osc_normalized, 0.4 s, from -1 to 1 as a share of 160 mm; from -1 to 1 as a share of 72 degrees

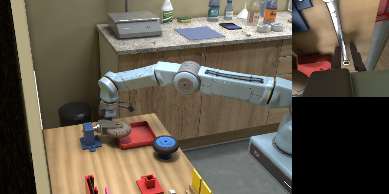R 645 -442 14, 7 0 -100, 4 -100 0, 23. Base. Camera 904 829 795, -28 -85 -45, -95 31 2

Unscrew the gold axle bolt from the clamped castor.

[0.005, 0.073, 0.252, 0.020, -0.001, -0.265, 0.36, 0.000, 0.000, 0.000]
